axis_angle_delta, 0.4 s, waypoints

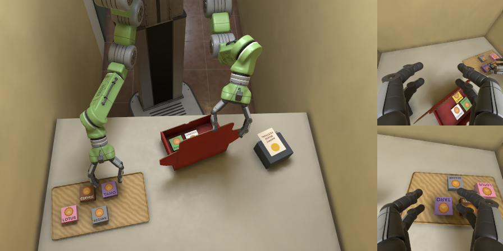R 536 -441 118, 71 -13 -69, -14 -99 5, 68, tips 18 -42 146, 18 42 147, -18 42 146, -18 -42 146. L 612 -12 389, 63 -44 -64, -57 -82 0, 68, tips 18 42 147, 18 -42 147, -18 -42 147, -18 42 147. Base. Camera 934 -337 1288, -38 21 -90, 39 92 5

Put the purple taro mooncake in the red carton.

right position: -0.4 -1.4 -1.0; rotation: 0.61 -0.76 -0.20 4.0; gripper: 6.8; thumb: 0.0 0.0 0.0; index: 0.0 0.0 0.0; middle: 0.0 0.0 0.0; ring: 0.0 0.0 0.0
left position: 0.0 0.0 0.0; gripper: 6.8; thumb: 0.0 0.0 0.0; index: 0.0 0.0 0.0; middle: 0.0 0.0 0.0; ring: 0.0 0.0 0.0
